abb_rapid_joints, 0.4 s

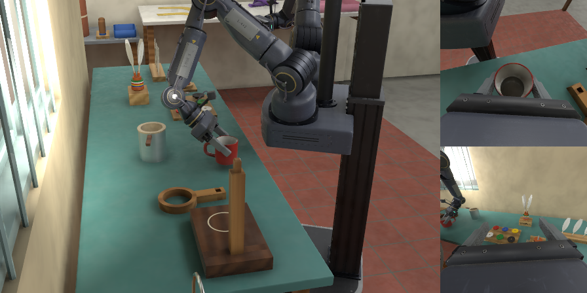R joints 74 17 6 112 63 92 29, 344 -392 278, 72 69 -7, 69 -72 6, 110. L joints -19 59 -58 110 11 69 -32, 235 320 69, -75 -7 -66, -9 100 0, 70. Torso joints 532. Base. Camera -75 1636 714, 22 -87 -43, -97 -25 0
T_ROB_R: MoveAbsJ [74.0,16.8,5.6,112.0,63.1,92.4,29.3], vmax, fine, tool0;
T_ROB_R: g_MoveTo 110.0;
T_ROB_L: MoveAbsJ [-18.5,59.4,-58.2,110.4,11.4,68.9,-32.3], vmax, fine, tool0;
T_ROB_L: g_MoveTo 69.7;
Set_torso [531.6];
Set_base [0.0,0.0,0.0];

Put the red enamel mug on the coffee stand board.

T_ROB_R: MoveAbsJ [74.0,16.7,5.6,112.0,63.2,92.4,29.5], vmax, fine, tool0;
T_ROB_L: MoveAbsJ [-24.1,53.6,-63.5,111.6,8.0,74.9,-32.3], vmax, fine, tool0;
T_ROB_L: g_MoveTo 59.7;
Set_base [-0.1,0.0,0.0];
